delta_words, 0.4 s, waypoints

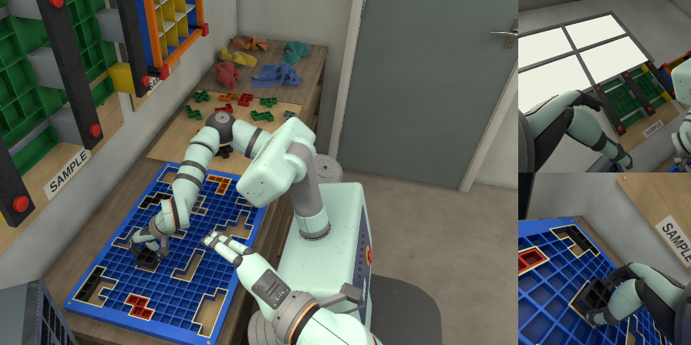R -286 891 693, 0 100 0, -96 0 27, 45, tips 13 11 105, 18 68 105, 4 69 105. L -30 480 362, -50 58 65, 59 77 -24, 81, tips 13 10 103, 18 -89 104, 3 -90 105. Base. Camera 954, 1 65 76, 100 -2 0

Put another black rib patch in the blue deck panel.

R down 10 ccw 1 close 14t501517498i500489499m500493499 L away 1 tipaway 0 B500500500
